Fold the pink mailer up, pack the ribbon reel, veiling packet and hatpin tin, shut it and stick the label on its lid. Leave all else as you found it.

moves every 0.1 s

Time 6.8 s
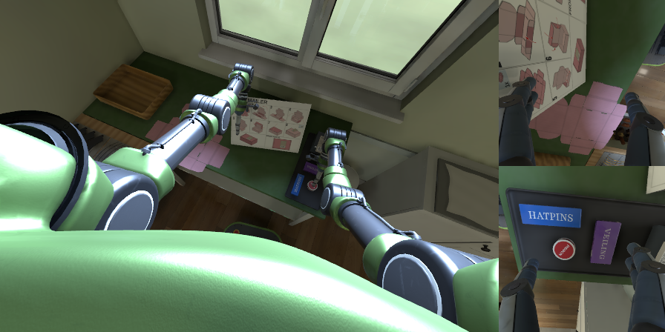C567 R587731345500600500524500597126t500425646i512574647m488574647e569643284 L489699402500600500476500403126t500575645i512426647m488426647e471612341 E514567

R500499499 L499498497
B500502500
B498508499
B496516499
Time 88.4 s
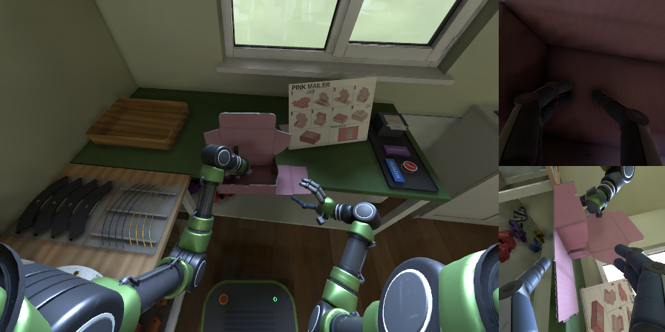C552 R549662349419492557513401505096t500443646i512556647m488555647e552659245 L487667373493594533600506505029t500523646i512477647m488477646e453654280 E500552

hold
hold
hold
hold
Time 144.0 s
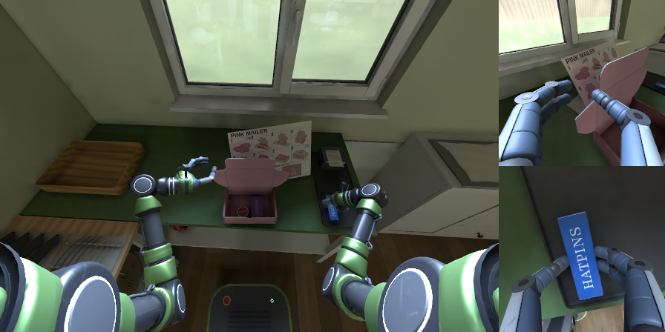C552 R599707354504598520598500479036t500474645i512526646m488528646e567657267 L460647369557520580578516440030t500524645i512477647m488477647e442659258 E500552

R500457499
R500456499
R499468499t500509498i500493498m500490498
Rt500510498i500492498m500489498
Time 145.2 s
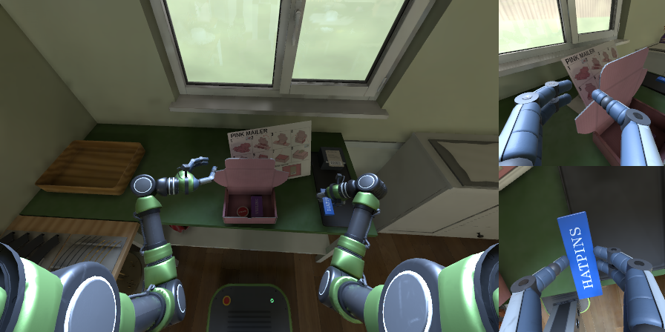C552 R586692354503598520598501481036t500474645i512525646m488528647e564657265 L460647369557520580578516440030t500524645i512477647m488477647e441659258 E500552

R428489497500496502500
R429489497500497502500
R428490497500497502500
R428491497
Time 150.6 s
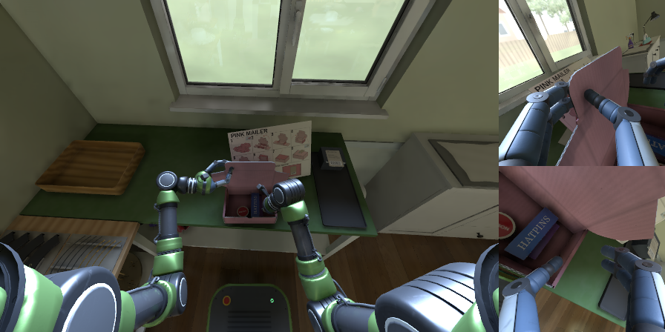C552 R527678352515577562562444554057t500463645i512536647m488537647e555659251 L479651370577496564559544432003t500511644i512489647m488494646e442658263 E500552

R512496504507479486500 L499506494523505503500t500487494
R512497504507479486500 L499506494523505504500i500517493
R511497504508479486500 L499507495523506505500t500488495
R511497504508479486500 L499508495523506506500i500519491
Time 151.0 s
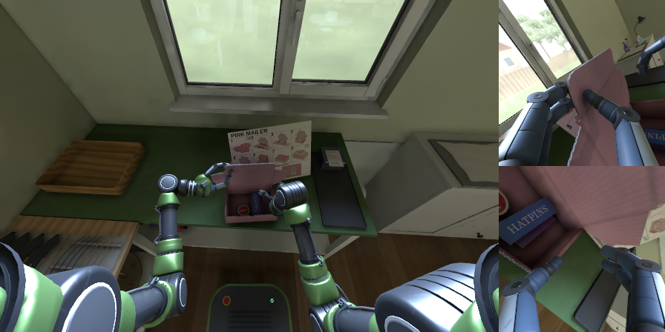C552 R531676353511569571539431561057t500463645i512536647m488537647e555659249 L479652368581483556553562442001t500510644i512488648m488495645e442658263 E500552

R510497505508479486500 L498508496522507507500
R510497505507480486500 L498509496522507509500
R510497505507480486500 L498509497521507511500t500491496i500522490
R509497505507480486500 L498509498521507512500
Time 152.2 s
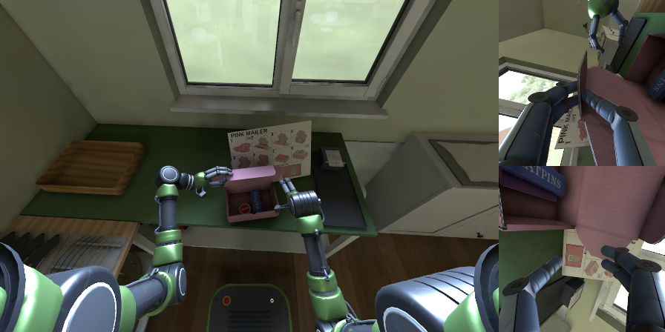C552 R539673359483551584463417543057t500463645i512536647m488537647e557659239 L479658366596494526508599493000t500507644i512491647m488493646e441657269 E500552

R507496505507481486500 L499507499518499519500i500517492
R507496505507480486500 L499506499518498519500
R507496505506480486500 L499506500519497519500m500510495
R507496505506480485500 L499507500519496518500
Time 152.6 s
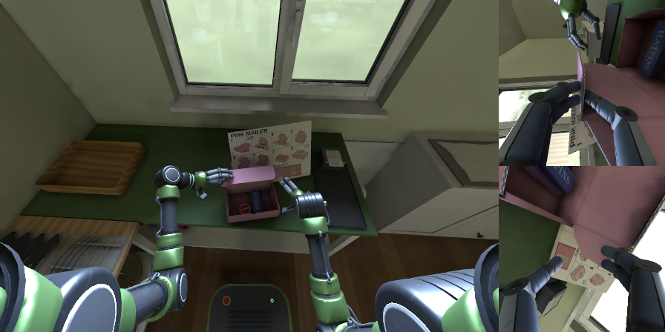C552 R541672361472548583443422526057t500463645i512536647m488537647e557659238 L479660366596508527488598513000t500508644i512492647m488492646e442658266 E500552

R506496505507481485500 L499507501520495518500
R506496506507481485500 L500507501520493517500
R506496505507481486500 L500506501519493515500
R505497503505486489500 L500505500514495510500
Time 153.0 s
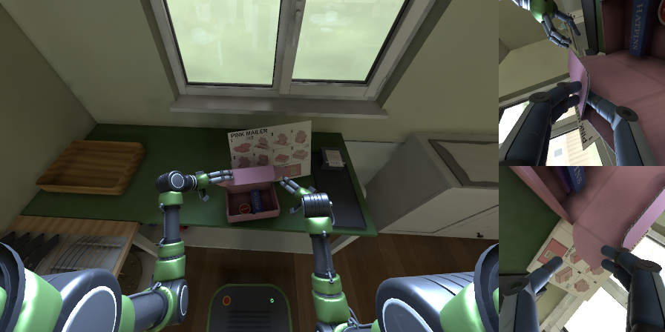C552 R543671362464548580429430509057t500463645i512536647m488537647e556659238 L479662366592518534471590531000t500508644i512492646m488492646e444659258 E500552

L499504499508497506500
L499503500i500514493m500512495
hold
hold
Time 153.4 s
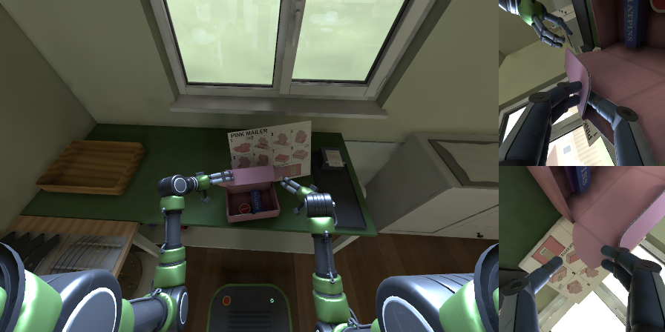C552 R544671363460548578423436500057t500463645i512536647m488537647e556659238 L479662367590521539464585539000t500509644i512493646m488492646e444659256 E500552

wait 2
R499499500
hold
R498500500
R499500500
hold
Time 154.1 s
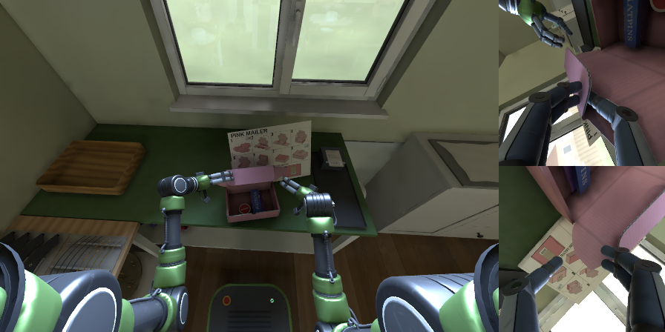C552 R543671363460548578423436500057t500463645i512536647m488537647e556659238 L479662367590521539463585539000t500509644i512493646m488492646e444659255 E500552

hold
R501498503502494496500t500504500i500496500m500496500 L497500498495499500500t500494497i500510495m500509496
R502497507505488492500t500505500i500495500m500495500 L493497496491499499500t500498499i500504499m500503499
R503496510507483488500i500495500m500495500 L486494494486499498500t500501500i500499500m500499500
R504496511508481486500t500505500i500495500m500494500 L478492491483500498500t500502500i500498500m500498500
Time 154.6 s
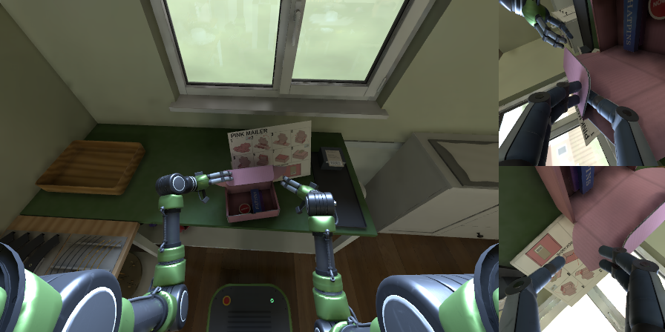C552 R544670365455548575420441490049t500467645i512532647m488533647e555659239 L477662366590523538464587533002t500509644i512491647m488490646e444659257 E500552

R504496511508480486500t500501500i500499500m500499500 L471491488482500498500t500503500i500498499m500497500
R504496511508480485500t500505499i500496499m500496499 L467491485483500499500t500505500i500498499m500497500
R504496511508481485500t500502500i500498500m500498500 L472495488493501503500t500513501i500489499m500488500
R503495511508481485500t500505499i500496499m500495499 L480500492504503509500t500516501i500483499m500485500
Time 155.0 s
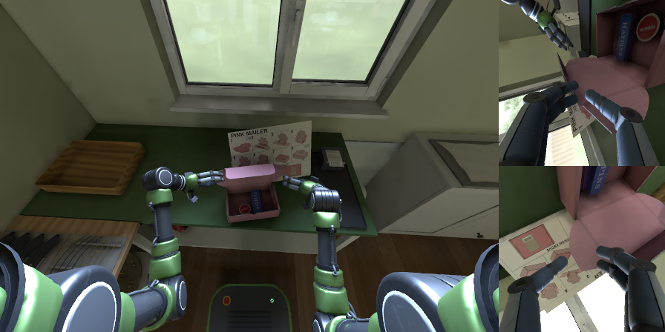C552 R545669368447550569416457467041t500471645i512529646m488529647e555659242 L468659362590528534465592517013t500515645i512485647m488486646e442658261 E500552

R503495511508481486500t500500501i500499500m500499500 L488505496513505514500i500486500m500487500
R504495511508481486500t500504499i500497499m500496499 L491507497517505517500t500507500i500493500
R504496511508481486500t500499501i500501501m500501501 L491507498518505518500t500503500
R503496511508481486500i500501501 L490506497518505518500
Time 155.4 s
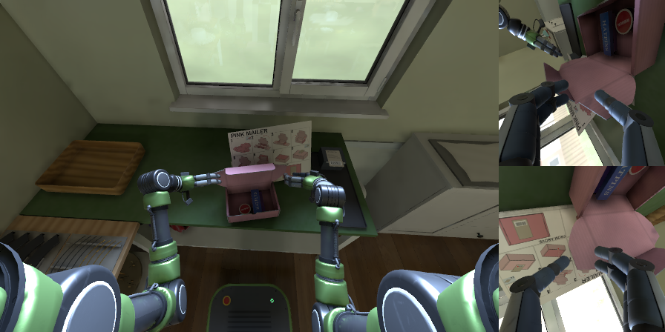C552 R546668372441553561420473446036t500473645i512527646m488526646e555659247 L464662361586537534452581533038t500528645i512472646m488473647e443659258 E500552

R503496511509481485500 L489506497517506518500m500499500
R503496511509481485500 L488504497517506518500
R503497511509481485500 L488503497516506519500
R503496511509481485500 L488502498516506519500
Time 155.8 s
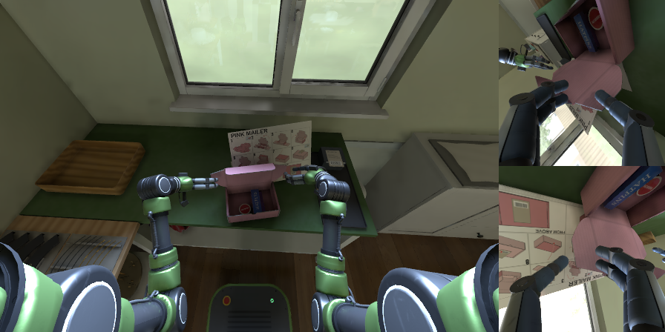C552 R547667375438557554429490430040t500471646i512528647m488528647e556659252 L461664360581546536441565548039t500528645i512472646m488472647e444659253 E500552

R502496511508481485500 L488501500516506519500
R502496512509481485500 L488501503516506519500
R502496512508481486500 L490500506516506519500
R502496512508482486500 L491500508516506520500
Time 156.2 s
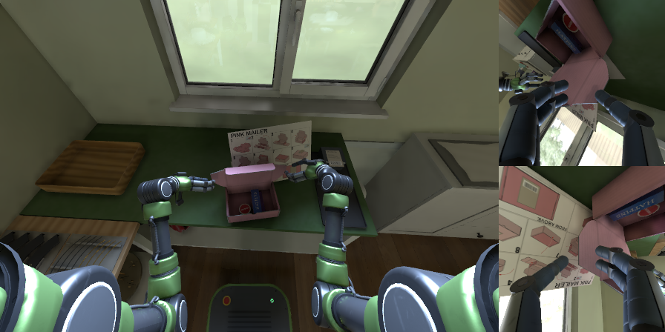C552 R547666380437563545448509415040t500471646i512528647m488528647e557659259 L456664361571557540433539563039t500528645i512472646m488472647e445659249 E500552

R501497509506487490500 L493500509516506520500
R501498505504492494500 L494501510516505520500
L495501510516505519500
L495502510516504519500
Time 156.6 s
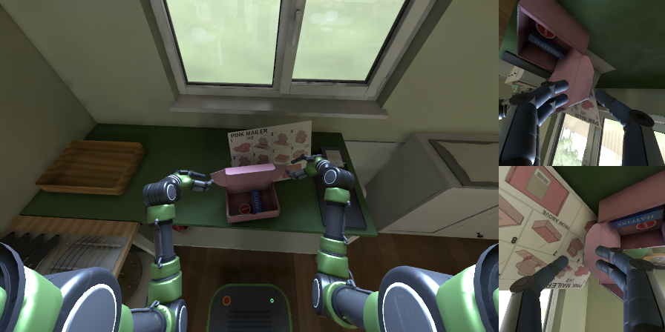C552 R548666382438567541459518410040t500471646i512528647m488528647e558658262 L454665365560564547432511572039t500528645i512472646m488472647e445659246 E500552

L496502510517504519500
L497502509516504518500
L498501506512503513500
L499501503
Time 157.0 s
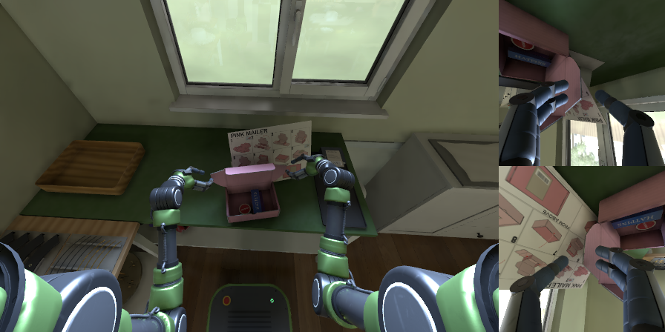C552 R548666382438567541460518410040t500471646i512528647m488528647e558658263 L453666368551567555435488575039t500528645i512472646m488472647e446659243 E500552

hold
hold
hold
hold
R490504502498500500500t500505500i500495500m500494500 L508504504498500500500t500495500i500505500m500505500
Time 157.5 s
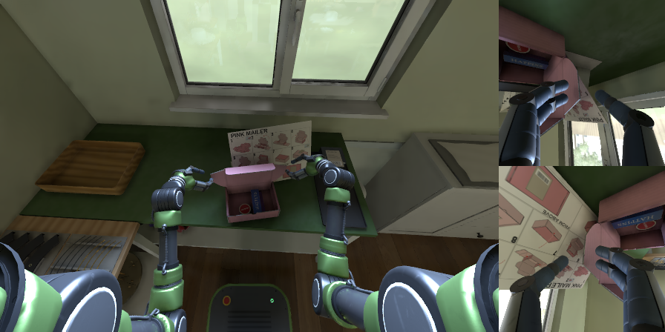C552 R548666382438567541460518410040t500471646i512528647m488528647e558658263 L452666368549566557436482575039t500528645i512472646m488472647e446659242 E500552

R481509505496499499500 L516509509496500500500
R476512505t500506500i500495500m500493500 L521512511496501500500t500495500m500505500
R478512502t500506500i500495500m500493500 L520512508t500495500i500505500m500505500
R484509499t500506500i500495500m500493500 L516508504t500495500i500505500m500505500
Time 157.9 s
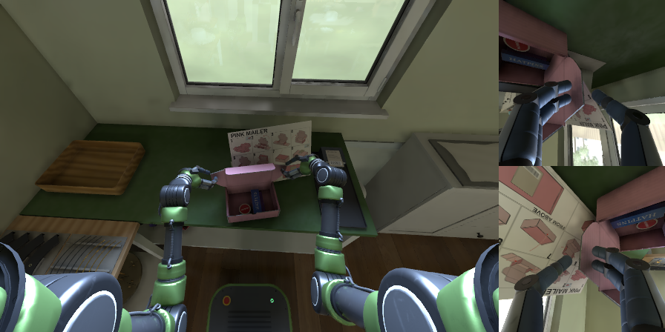C552 R542669383438569538460515409027t500478646i512523647m488521647e557658264 L458669371549569554437485576028t500523645i512477646m488478647e445659245 E500552

R489506497t500506500i500495500m500493499 L512505500t500495500m500505500
R492503497t500506500i500494500m500493499 L508503499t500495500i500505500m500505500
R495502498t500506500i500495500m500494500 Lt500495500i500505500m500505500
R498501499t500506500i500494500m500495500 Lt500495500m500505500
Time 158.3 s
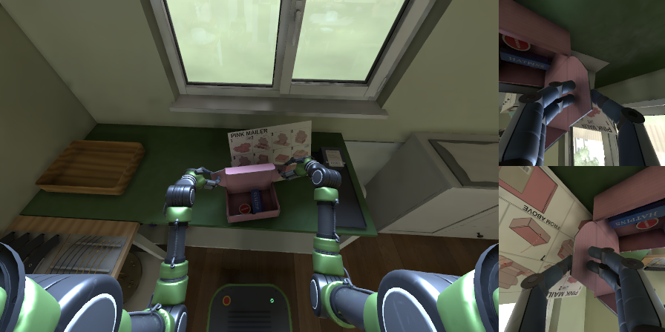C552 R538671383438569538460515409013t500485646i512516647m488513647e557658263 L461671372549569554437485576016t500517645i512483646m488484647e445659246 E500552

R500500499t500506500i500494500m500495500 L499500500t500495500i500505500m500505500
Rt500500499i500494500m500500499 Lt500495500i500505500m500505500
R500499498499501500500i500494499m500500499 L500499499499499499500t500499500i500505500m500505500
R500499494497504501500t500499499i500494499 L502499496498496498500t500501500i500505500m500501500
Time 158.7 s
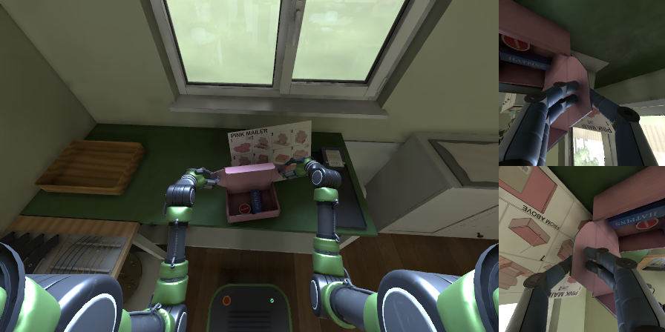C552 R538671383438569538460515409008t500486646i512510647m488512647e557658263 L461671372549569554437486576008t500513646i512488647m488488647e445659246 E500552

R501499490495509502500i500495500 L503499493496494497500i500505500
R501499486494512503500t500502500i500499500m500499500 L504500490494491496500i500505500
R501499484493514504500t500506498i500498499m500496499 L504500489494490495500t500498500i500502500m500501500
R500499483493514504500t500510496i500496497m500493497 L505500490494490494500t500494498i500502499m500505499
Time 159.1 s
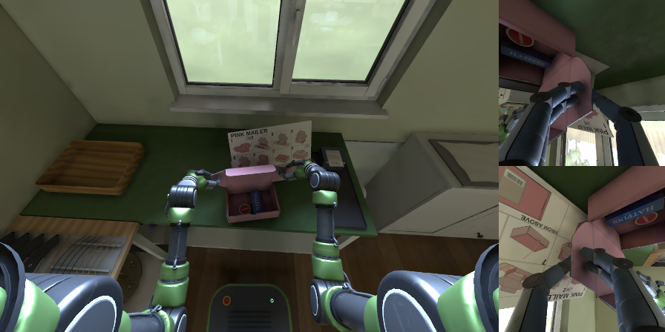C552 R539671379441569541450508414006t500486646i512506646m488512647e556659259 L462671370547570554430492571007t500515646i512494647m488488647e445659244 E500552

R499500483493514505500t500511495i500495497m500492497 L505500490494490493500t500490496i500504497m500508497
R498500484493514505500i500495498m500490497 L506499491494490493500t500488494i500506496m500509496
R496500484493514506500t500508497 L508499491494490493500t500489495m500509496
R495499485493514506500i500497499m500491496 L509499491495490493500t500490496i500503499m500510496
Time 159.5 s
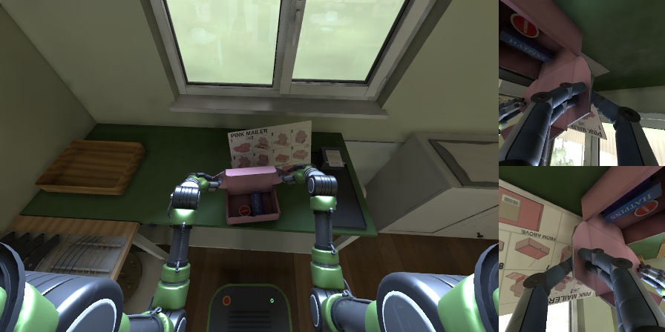C552 R539671375444570544437499422001t500489644i512503644m488511646e556659254 L463671367547570555423502563001t500511644i512497644m488489646e444659244 E500552

R494499485494514507500 L510500492495490493500
R493500485494514507500m500493497 L510500492496490492500t500491497
R492500485495514507500 L510500493496490492500m500508497
R491500486495514508500 L511500493497491491500
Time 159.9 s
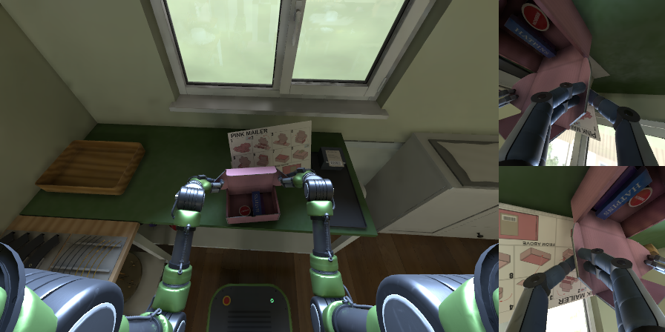C552 R537671370446569549426489433000t500489644i512503644m488508645e555659250 L466671365546569556416512554000t500511644i512497644m488491646e444659243 E500552

R491500487496514508500 L511500494497491491500
R490500488496514508500 L512500495498491491500t500492497i500504498
R490500489497514508500i500496498m500497499 L513500495498490491500
R489500490497514509500 L513500496498490492500
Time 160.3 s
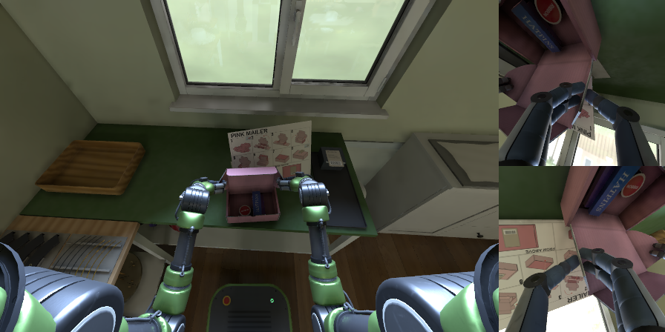C552 R535671367448566554418480447000t500489644i512504645m488507645e556659246 L469671363546566559413521544000t500510644i512497644m488492646e444659242 E500552

R489501491498514509500 L513500496499490491500
R488500492498514509500i500494497 L513500497499491491500
R488500492499514509500 L513500498500491491500i500506497m500505498
R488500493500514509500 L513500499500491491500
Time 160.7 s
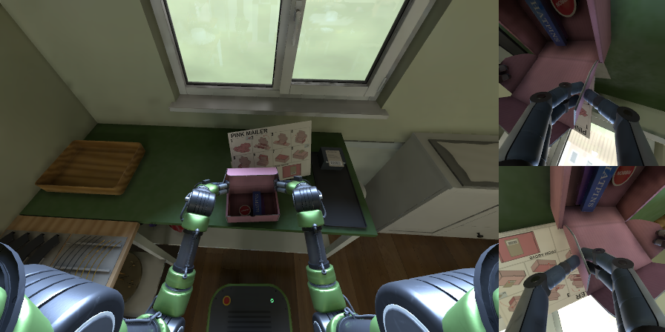C552 R532671364451563561413470461000t500490644i512505645m488507645e556659243 L473671362545562564411530534000t500510644i512496645m488492646e443659242 E500552

R487501494500513509500 L513500499500490491500
R487501495501513509500i500492496 L513500500501490491500
R488501495502513509500 L513500499502491491500t500493498i500509496
R491505490507509507500 L510504494508494494500
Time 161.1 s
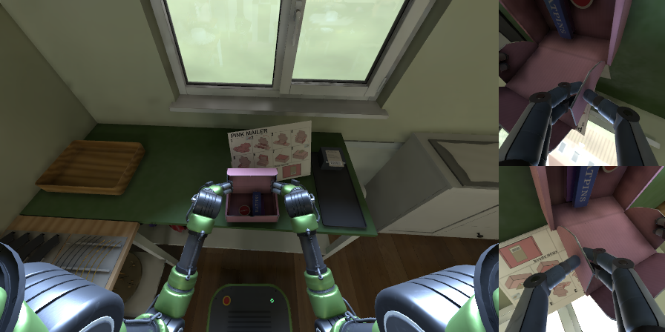C552 R529671363455558568411463473000t500490644i512506646m488508645e557659241 L476672363544559568411537525000t500510644i512494645m488492646e443659242 E500552

R494510485513505504500 L506509486513497496500
R497515479519501502500t500506498i500490495 L503515479519499498500
R498520475523500500500 L501519475523500499500t500494498i500511494m500504498
R498524475525499500500 L502523475525501500500
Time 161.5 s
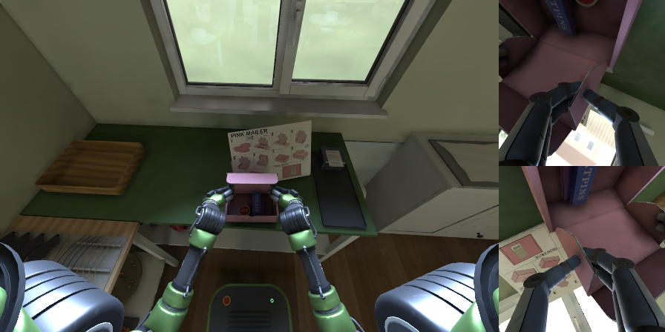C552 R528675358458543580411464473000t500490644i512506646m488508646e562657228 L478675358542544580411537527000t500510644i512494646m488492646e437657231 E500552

R498527477525499500500 L502526476526502500500
R498529479524498499500 L502528479525502501500
R499529482523497498500 L501529481523503501500
R499528485520497497500i500489494 L501527485521503502500
